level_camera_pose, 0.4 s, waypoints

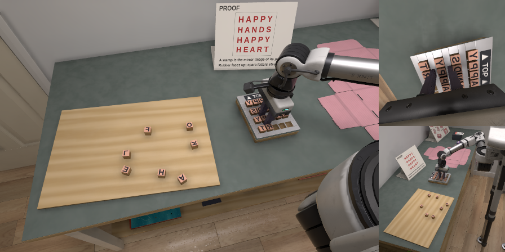R 243 563 421, -1 100 0, -23 0 97, 29. Base. Camera 612, 0 83 56, 100 0 0
R561641355499600500477500597029 B500500500

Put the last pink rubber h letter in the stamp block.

R561639355499600500477500597026
